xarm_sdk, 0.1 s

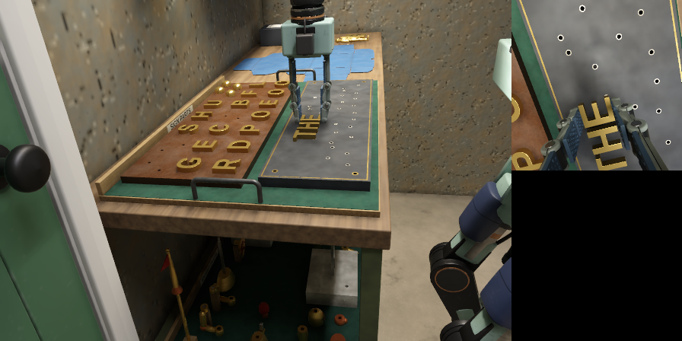R 447 -52 904, 0 0 -100, -100 1 0, 41. Base. Camera 327 777 1202, 26 -85 -46, -96 -24 -9
arm.set_servo_cartesian([446.5, -52.0, 904.3, -180.0, 0.1, -90.4])
arm.set_gripper_position(253)
base.move(0.0, 0.0, 0.0)

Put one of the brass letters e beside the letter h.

arm.set_servo_cartesian([446.4, -52.0, 902.3, -180.1, 0.3, -90.4])
arm.set_gripper_position(319)
base.move(0.2, 0.0, 0.0)
